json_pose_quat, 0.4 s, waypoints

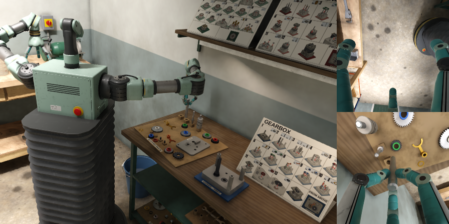R 475 -517 167, 0 -1 -100, 15 99 -1, 11, tips 0 -14 147, 12 7 146, -11 7 147. L 460 450 321, 0 0 -100, 0 -100 0, 142, tips 0 82 147, 71 -41 147, -71 -41 147. Base. Camera -1061 -569 842, 89 10 -44, 15 -98 9
{"right": {"position": [0.475, -0.517, 0.167], "rotation": [0.001, 0.075, 0.997, -0.003], "gripper": 0.011, "thumb": [0.000, -0.014, 0.147], "index": [0.012, 0.007, 0.146], "middle": [-0.011, 0.007, 0.147]}, "left": {"position": [0.460, 0.450, 0.321], "rotation": [0.000, 1.000, 0.000, -0.001], "gripper": 0.142, "thumb": [0.000, 0.082, 0.147], "index": [0.071, -0.041, 0.147], "middle": [-0.071, -0.041, 0.147]}, "base": [0.000, 0.000, 0.000]}

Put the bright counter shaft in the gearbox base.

{"right": {"position": [0.329, -0.581, 0.195], "rotation": [-0.001, 0.075, 0.997, -0.002], "gripper": 0.000, "thumb": [0.000, -0.001, 0.140], "index": [-0.004, -0.002, 0.136], "middle": [0.006, -0.003, 0.136]}}
